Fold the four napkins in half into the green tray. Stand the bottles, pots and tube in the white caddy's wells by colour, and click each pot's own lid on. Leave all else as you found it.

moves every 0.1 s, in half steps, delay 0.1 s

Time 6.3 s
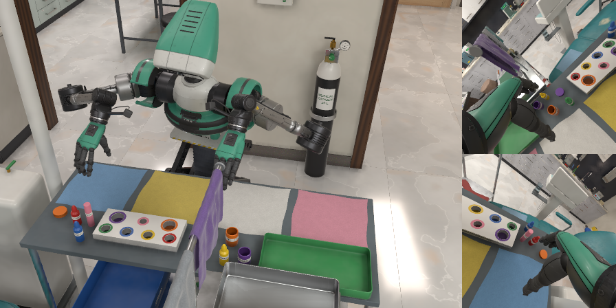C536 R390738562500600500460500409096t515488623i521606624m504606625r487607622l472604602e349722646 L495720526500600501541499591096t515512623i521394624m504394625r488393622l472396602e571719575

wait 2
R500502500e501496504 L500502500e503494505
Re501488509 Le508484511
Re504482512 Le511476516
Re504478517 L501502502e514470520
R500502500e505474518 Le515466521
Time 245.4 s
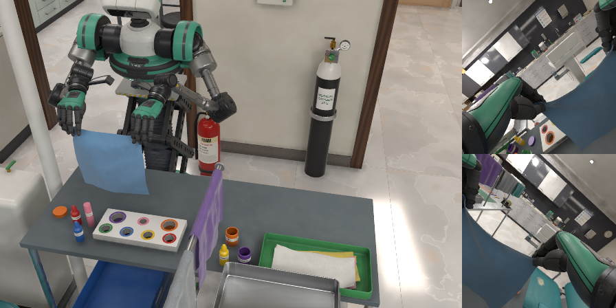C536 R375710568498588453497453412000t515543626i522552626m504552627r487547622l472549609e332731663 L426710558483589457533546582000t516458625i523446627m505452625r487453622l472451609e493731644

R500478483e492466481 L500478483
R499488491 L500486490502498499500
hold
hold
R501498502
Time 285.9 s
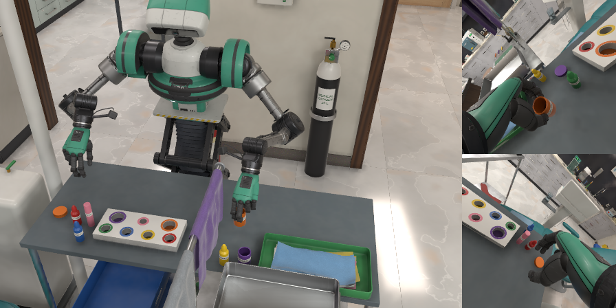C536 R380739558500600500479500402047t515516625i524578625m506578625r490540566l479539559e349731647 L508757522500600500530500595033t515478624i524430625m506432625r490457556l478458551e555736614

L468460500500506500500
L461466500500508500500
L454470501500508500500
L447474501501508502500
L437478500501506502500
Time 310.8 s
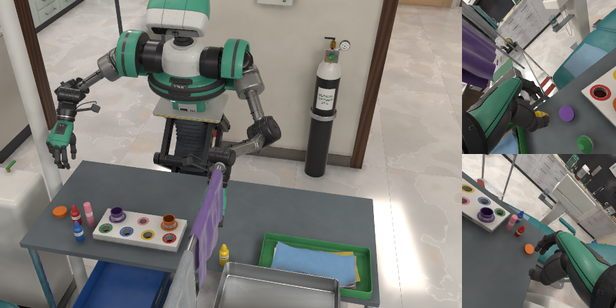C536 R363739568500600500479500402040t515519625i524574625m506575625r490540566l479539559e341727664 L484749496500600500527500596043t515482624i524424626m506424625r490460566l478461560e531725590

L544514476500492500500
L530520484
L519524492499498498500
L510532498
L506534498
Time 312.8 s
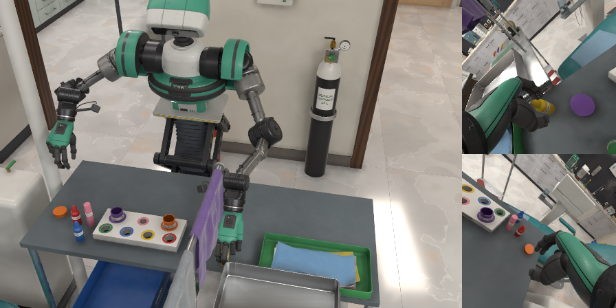C536 R363739568500600500479500402040t515519625i524574625m506575625r490540566l479539559e341727664 L495767490500600500521500598043t515482624i524424626m506424625r490460566l478461560e532727591

Lt500495500i500506500m500505500
Li500506500m500505500
Lt500495500i500506500m500505500
Lt500496500i500506500m500505500
Lt500496500i500506500m500505500
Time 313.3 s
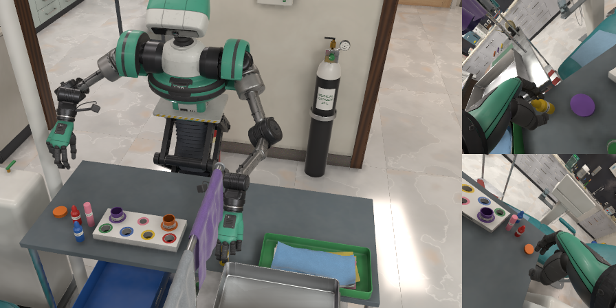C536 R363739568500600500479500402040t515519625i524574625m506575625r490540566l479539559e341727664 L495767490500600500521500598031t515477625i524431626m506430625r490460566l478461560e532727592

Lt500495500i500506500m500505500
Lt500498500i500501500m500505500
Lt500500499m500505500
Li499501499m500503500
Lt500492499i499506499m500502499l500500499
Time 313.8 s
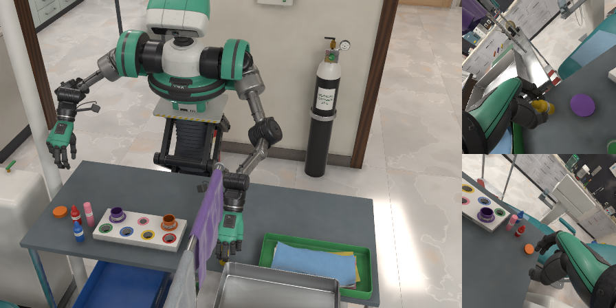C536 R363739568500600500479500402040t515519625i524574625m506575625r490540566l479539559e341727664 L495767490500600500521500598023t515475625i524435626m506438626r490460566l478461560e532727591

Lt501486497i499508498m500503498r500500497l501500497
hold
Lr500500497l501499497
Lm500504498r500500497l501500497
Lt501489498r500500497l500500498
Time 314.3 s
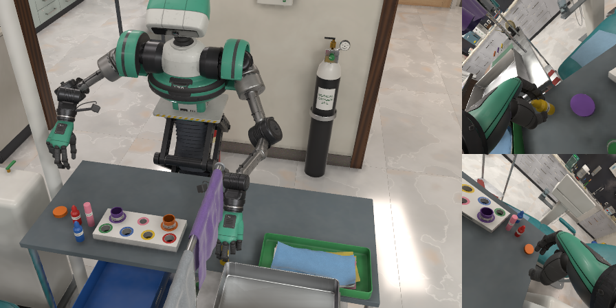C536 R363739568500600500479500402040t515519625i524574625m506575625r490540566l479539559e341727664 L495767490500600500521500598021t515473624i524437626m506438625r490460563l479460556e532727592

Li498508498r500500497l500500498
hold
Lr500499497l500499498
L500498500
L501488502
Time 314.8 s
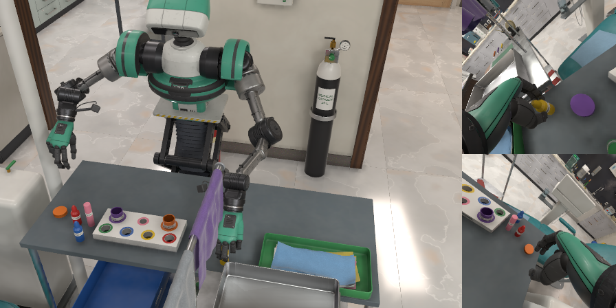C536 R363739568500600500479500402040t515519625i524574625m506575625r490540566l479539559e341727664 L495767490500600500521500598021t514474625i524437626m506438625r490460558l479460553e532727591

L501476502t502488497r500499499l500499499
L500468503
L496468505
L485468513r499499499l500499499
L474468518500502500500
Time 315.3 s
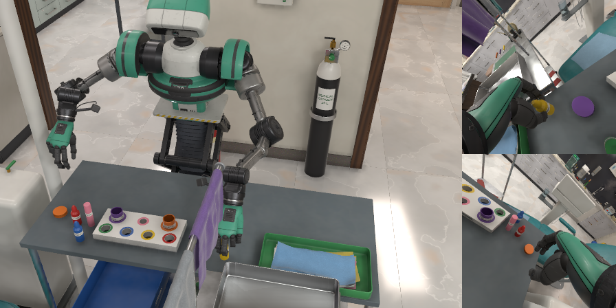C536 R363739568500600500479500402040t515519625i524574625m506575625r490540566l479539559e341727664 L495761491500600500521500598021t515473624i524437626m506438625r490459557l478459552e533726591

L460472523
L452476526501502502500
L448482527501502502500
L448486524500504500500
L444490525
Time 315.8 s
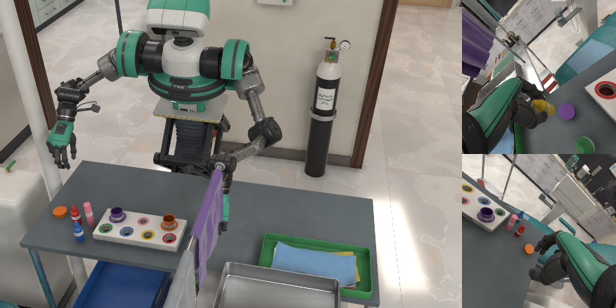C536 R363739568500600500479500402040t515519625i524574625m506575625r490540566l479539559e341727664 L484755497500600500522500597021t515473624i524437626m506438625r490458556l478458551e532727591

L440492525
L440494525500502500500
L437494525500504500500
L437496525
L435496526500504500500e474498494
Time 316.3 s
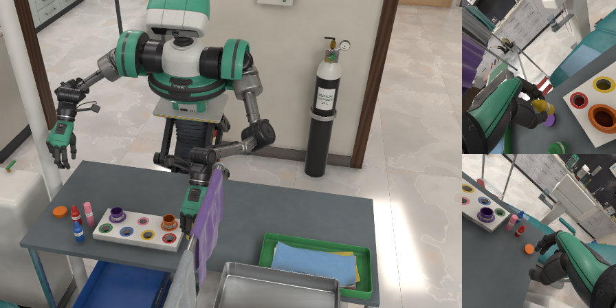C536 R363739568500600500479500402040t515519625i524574625m506575625r490540566l479539559e341727664 L469753503500600500524500597021t515473624i524437626m506438625r490458556l478458551e526729591

L436498523t503488497m499503499r500499500
L436500520501504502500
L436502520
L438502516500502500500
L442504514
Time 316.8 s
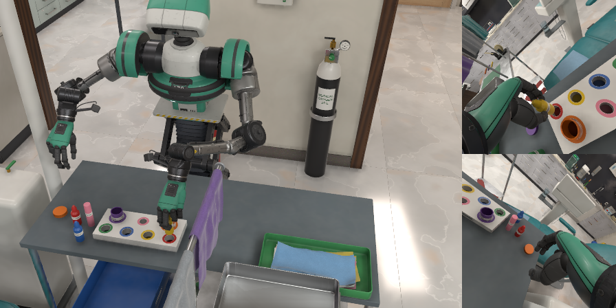C536 R363740568500600500479500402040t515519625i524574625m506575625r490540566l479539559e341727664 L451753509500600500527500596021t516473624i524436626m506438625r490457556l478458551e517729589

L446504513500502500500
L452504512
L458506510498502501500
L464510508
L471514508t501489497i499509497
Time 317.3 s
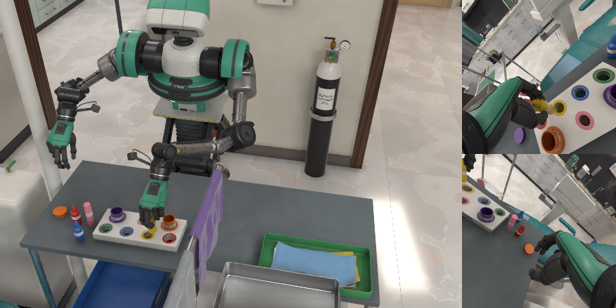C536 R363739568500600500479500402040t515519625i524574625m506575625r490540566l479539559e341727664 L439754511500600500529500596021t516473624i524436626m506438625r490457556l478458551e508728589

L482520505
L492524503
L498516501
hold
hold
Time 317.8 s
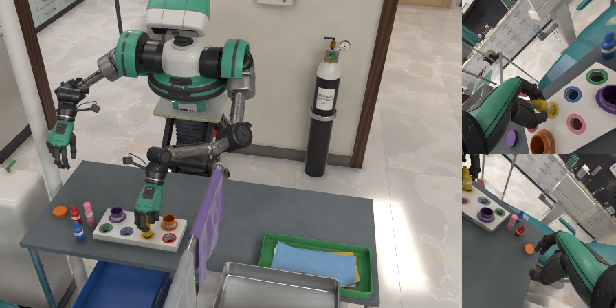C536 R363739568500600500479500402040t515519625i524574625m506575625r490540566l479539559e341727664 L434759513500600500529500596021t515473624i524437626m506438625r490457556l478458551e505730590

L502500499t502487497i498509497
hold
L502502499
L500502500i499510497
L500504500
L500504500
